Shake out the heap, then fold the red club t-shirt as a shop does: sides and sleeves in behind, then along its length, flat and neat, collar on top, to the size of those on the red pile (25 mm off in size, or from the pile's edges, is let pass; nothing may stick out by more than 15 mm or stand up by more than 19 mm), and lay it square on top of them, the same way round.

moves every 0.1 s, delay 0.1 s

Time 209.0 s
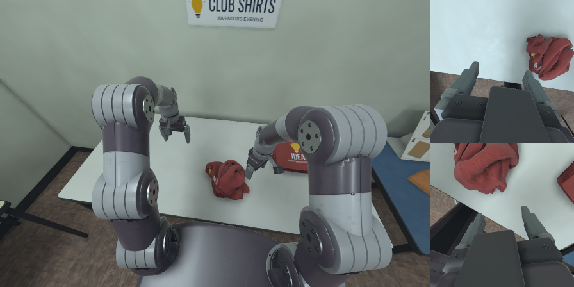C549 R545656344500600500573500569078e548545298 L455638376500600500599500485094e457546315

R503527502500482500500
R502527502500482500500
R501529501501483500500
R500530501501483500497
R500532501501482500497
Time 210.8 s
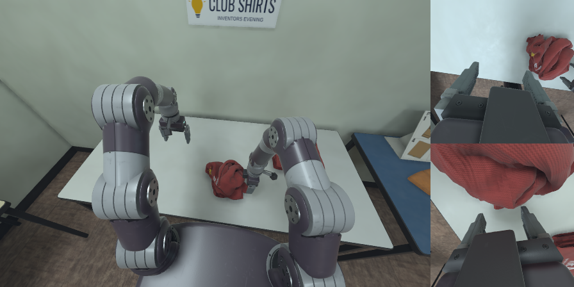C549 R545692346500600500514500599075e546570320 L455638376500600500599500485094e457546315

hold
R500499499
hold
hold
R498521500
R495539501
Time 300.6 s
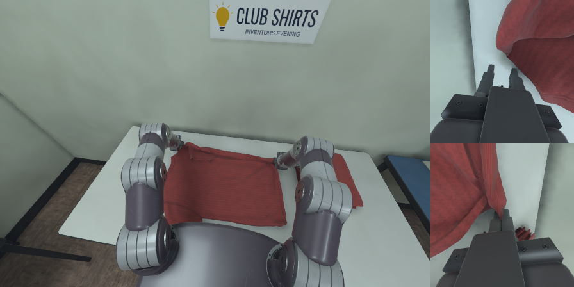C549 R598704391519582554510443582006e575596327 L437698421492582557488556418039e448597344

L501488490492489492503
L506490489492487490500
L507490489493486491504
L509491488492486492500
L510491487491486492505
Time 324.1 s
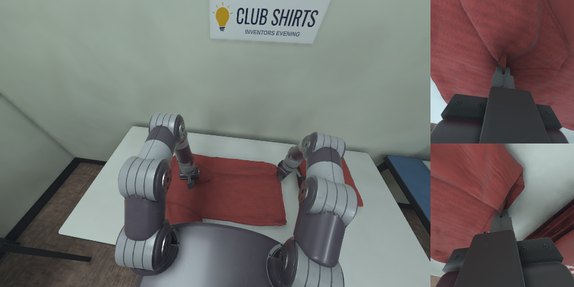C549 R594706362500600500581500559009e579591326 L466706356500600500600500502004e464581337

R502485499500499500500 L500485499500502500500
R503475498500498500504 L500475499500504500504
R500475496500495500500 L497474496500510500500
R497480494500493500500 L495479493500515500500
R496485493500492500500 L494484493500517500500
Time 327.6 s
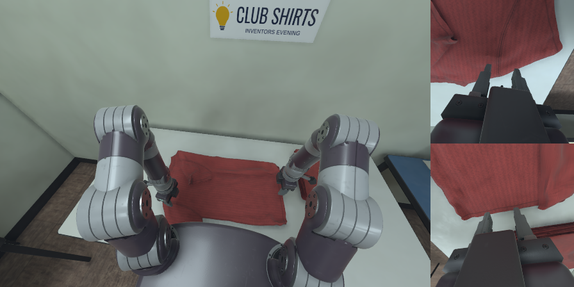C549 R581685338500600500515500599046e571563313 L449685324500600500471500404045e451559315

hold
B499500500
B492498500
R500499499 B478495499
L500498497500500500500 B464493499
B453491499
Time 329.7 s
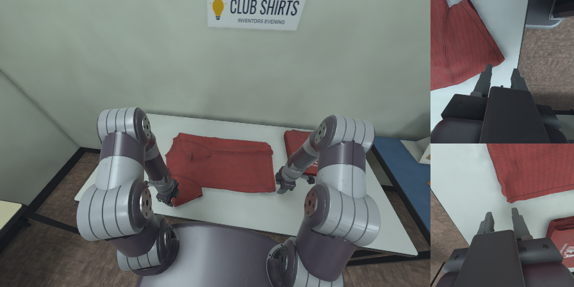C549 R581688340500600500515500599039e571566315 L449689324500600500470500404042e450562316

R498516507 L500516499501501500500
R498518507 L500518498500501500500
R498520506 L499520499500501500500
R499520505501500500497 L499521499
R500518503 L500518499
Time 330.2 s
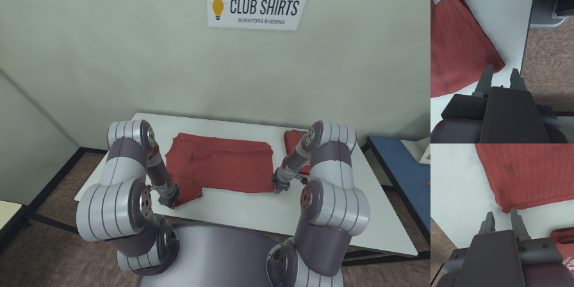C549 R580699344500600500515500599032e572576321 L449699324500600500469500405039e450573317

R500516501 L500515499501500500497
R500514500 L500513499
R499510499 L500510499
R499505499 L500505500
Le503504487
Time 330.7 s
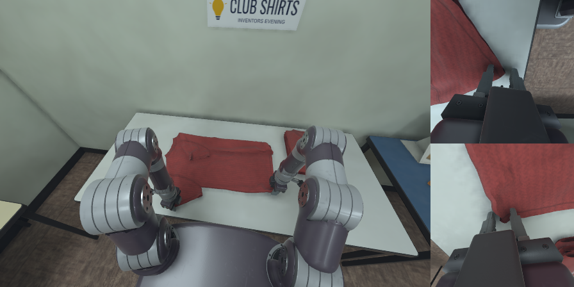C549 R580706344500600500515500599032e572582324 L449706324500600500469501405036e450579319

Le503502487
L500499499e501502491
Le501501496
hold
hold
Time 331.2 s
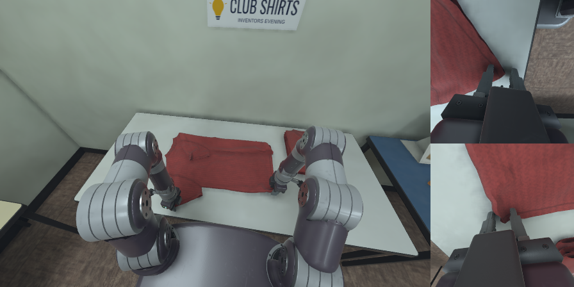C549 R579706344500600501515499599032e572582324 L449706324500600500469500405036e450579316

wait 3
R500500500 L500500499
R500501500 L500501499
R500502499 L500501499
L500501500
R500501499 L500501499
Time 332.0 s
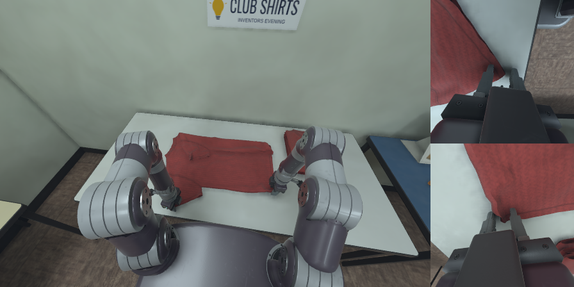C549 R580707344500600500515500599032e572583324 L449707324500600501469501405036e450580317

R500501499500500500493 L500501499500500500493
hold
L500501499
R500501499
R500501499500500500492 L500501499500500500493
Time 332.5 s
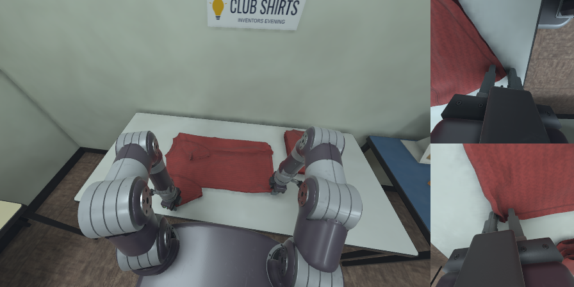C549 R580707344500600501515499599026e572583324 L449707324500600501469501405029e450580317

hold
R500501499499500500494 L500501498499500500490
L500501498499500500490
R500501499500500500495 L500501498499500500496
hold
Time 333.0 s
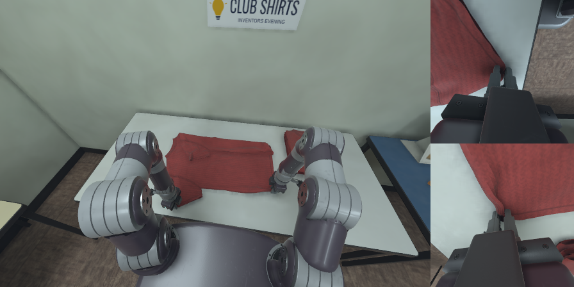C549 R580707344500600500514500599006e572583324 L449707325500600501469501405007e450580317

L500501498500500500495
hold
hold
hold
hold
hold
L500502498
hold
L500501498
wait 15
L500502498
hold
L500501498
hold
hold
hold
hold
hold
hold
hold
hold
hold
L500502498
hold
L500501498
hold
hold
hold
hold
hold
hold
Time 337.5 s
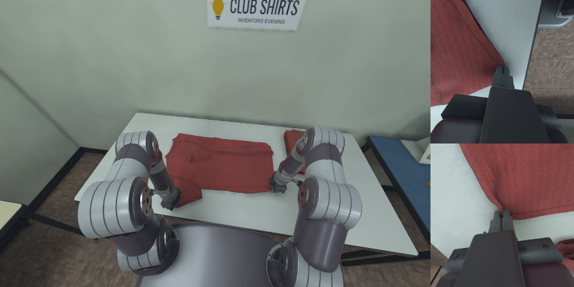C549 R580707344500600501514499599006e572583324 L449707325500600501469501405002e450580317

hold
L500502499
hold
L500501498
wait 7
R500499500 L500495503
R500497501 L501489509499499500500
R500495503e500499499 L502483514e503484512
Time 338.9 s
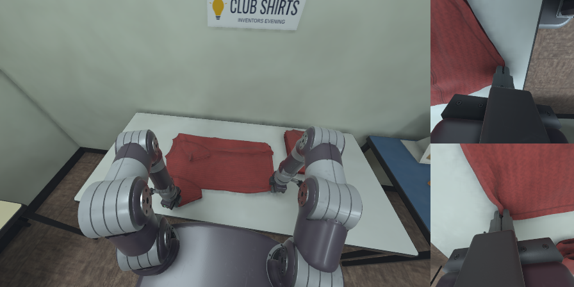C549 R580706345500600500514500599005e572582324 L449704327500600500469500405002e450578318

R501493505500500500495 L503479517499499500500
R501492505 L503476520
R501492505 L503474523500498500500
R501491506 L504473524
R501490507 L505472525500498500500
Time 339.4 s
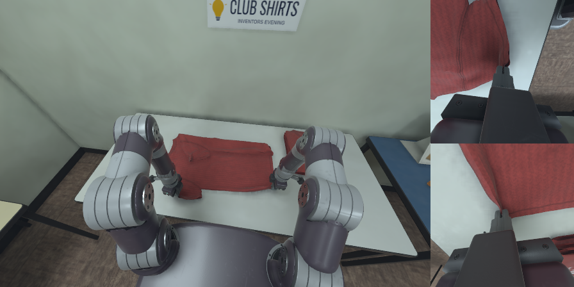C549 R580704348500600500514500599003e572581323 L451692338500600500471499404002e453568320

R501491507 L504473525501497500500
R501493507 L504474526502497500500
R501493507 L504475527502497500500
R501493507 L504475528503497500500
R501493508 L505477530503497499500
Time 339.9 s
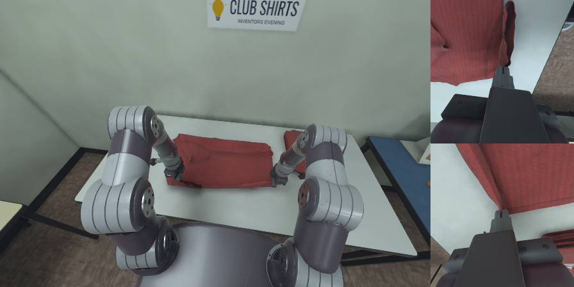C549 R581700352500600500515500599003e571579323 L453678353499600503477502403002e455560318

R501493509 L505479531503497499500
R501494510 L505481532504497500500
R502494511 L505483532504497500500
R502495511 L505485533504496499500
R501496511 L505489535504496499500
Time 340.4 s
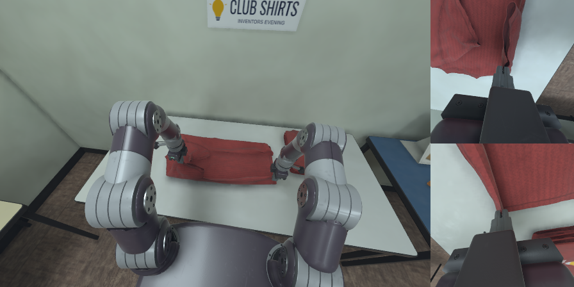C549 R582697358500600500515500599003e571579324 L456668371500600509483508402002e457559320

R501498510 L505497536504496500500
R502500510 L505506534504496500500
R501502509 L505514532505497499500
R501503509 L505518531505497499500
R501503508500500500500 L505521529504497499500
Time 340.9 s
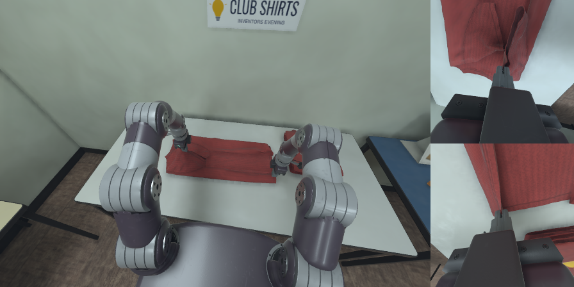C549 R583697364500600500515500599003e571582326 L458672390500599515490515402002e458568330

R501503507 L505523529504497499500
R501504506 L504524528504497499500
R501504506 L504524528504498499500
R501504506 L504525527505498499500
R501504506 L504525526505497499500
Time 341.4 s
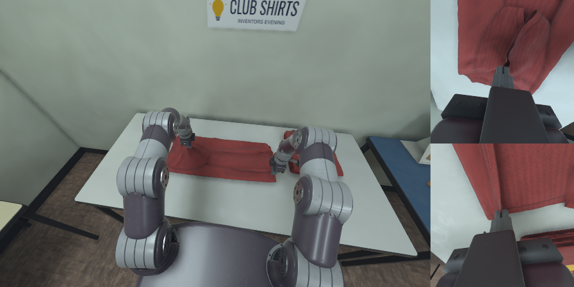C549 R583700368500600500515500599003e571586327 L461685406501598521495521402002e459585340

R500504505 L504526526504497499500
R500505505 L503525525504498499500
R501505505 L503523522505497499500
R501505505 L503520520505497499500
R501504504 L502517516504497499500
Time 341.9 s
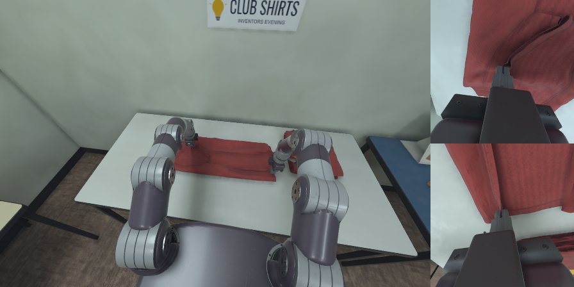C549 R584703371500600500515500599003e571591329 L463699420501596527500527404002e460604346

R500503502 L502514512504497499500
R500501500e500504500 L501508506e501507507
hold
hold
hold
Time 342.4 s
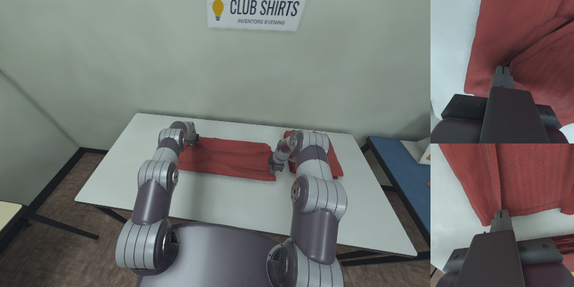C549 R584704372500600500515500599003e571593329 L463703423501595530503530405002e461608348

hold
R500498502 L500499502501500500500
R501498505 L500498505
R501498507 L501498507502500500500
R501499508 L501499507502500500500
R501501508 L502499508503500500500
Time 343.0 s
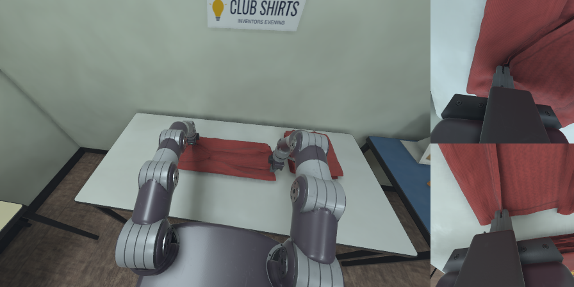C549 R584704375500600500515500599003e571594330 L464703426501595532503532405002e461611349

R501503507 L502502507
R501503506 L501503506502500500500
R500504504 L501503503
R500502501 L501501501
hold
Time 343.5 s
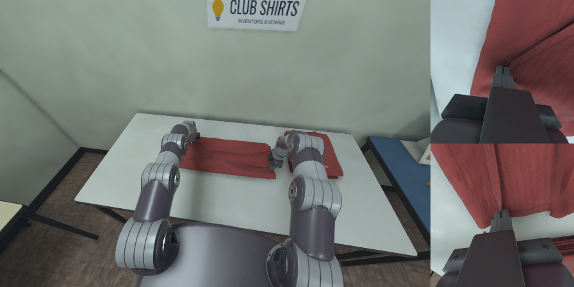C549 R585706378500600500515500599003e571598331 L464704430501594534503534406002e461617349

hold
hold
R500498500500499501521 L500498500500500500522
R500495501500500501528 L500495501500500500529
R501487503500502500500 L500486503500498499500
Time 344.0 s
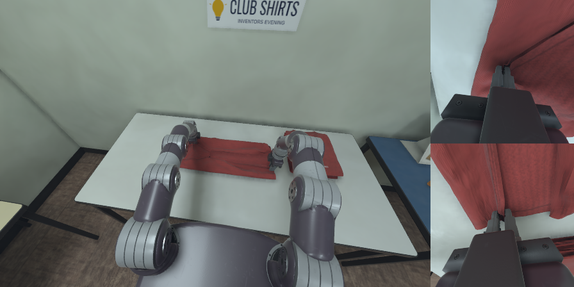C549 R585705378499600500514500599031e571598331 L465703430501594534503534406031e461617349

R500478504500503500504 L500477503500496498504
R497474500500506500500 L499473499499492497500
R494473495500510500503 L498474493497488496500
R491475492500513500500 L497478489496486496500
R490479491500513500500 L496482488495485496504
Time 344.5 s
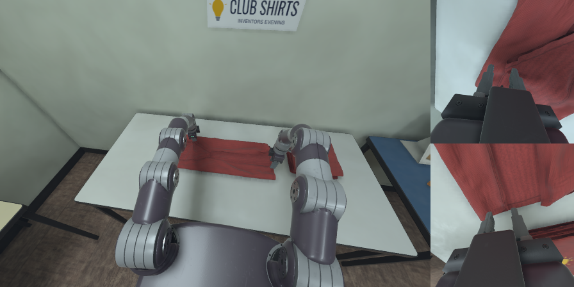C549 R583692378500600500529500596038e569587329 L464691429501595531521530407035e461605349

R491484491499511500500 L496485489495485496500
R491486492499510500500 L497487490496487496500
R493488492500509500500 L497489491497490497500
R495491493500507500503 L498492492497492498500
R497495496500504501500 L499495494498495499500
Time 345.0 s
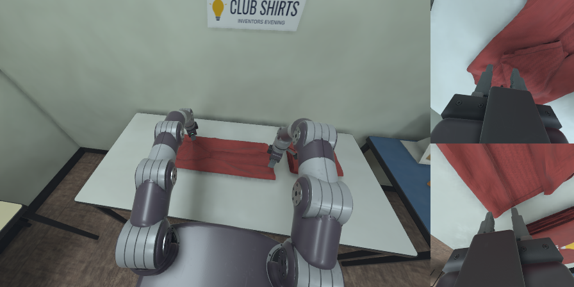C549 R579685374500600500546500589041e567579326 L462685425501597525544522413039e460598348

hold
hold
R500499499
hold
hold
hold
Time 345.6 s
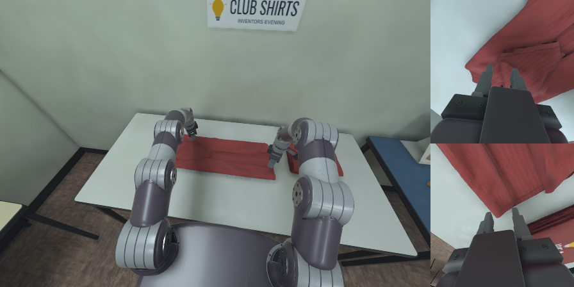C549 R578685374499600500547500588041e567578326 L462685424501597524545521413039e460598348

R502499509502499499493
R505499519505498498484
R506501525507497498500
R508501530508497498489
R509502535510496497500
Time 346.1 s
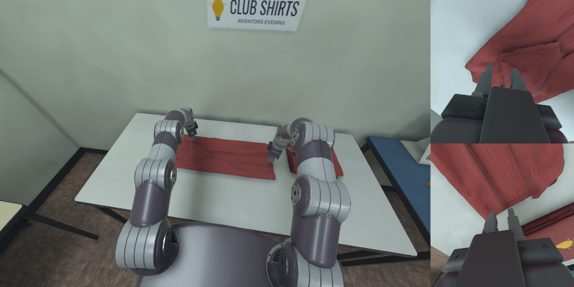C549 R581686385502600509544491590014e567583328 L462685424501597524545521413039e460598348

R510504539512495496495
R510506541513495496500
R510508541513494495492
R510512540513494495500
R509516537513494495500
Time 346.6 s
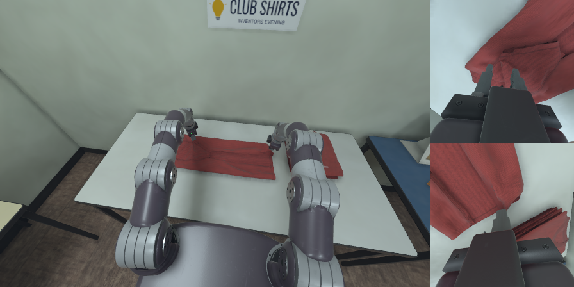C549 R586690407507595530533469589000e568598332 L462685424501597524545521413039e460598348

R507518530510495496500
R505520522507496497500
R502521513505498498500
R501518506
R500510501
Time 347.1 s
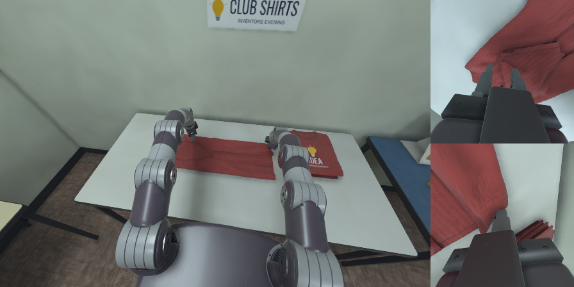C549 R589701418510591541526458587000e568617334 L462685424501597524545521413039e460598348

hold
hold
hold
R500500499
R500501500
R500503500e499511500
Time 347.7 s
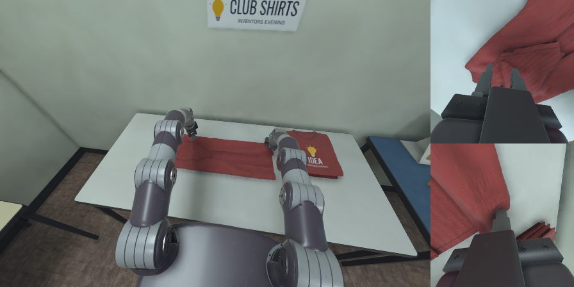C549 R589703418510591541526458587000e568620333 L462685424501597524545521413039e460598348

R500504500
R500504499
R500503500
R500504500
R500504499e499528495
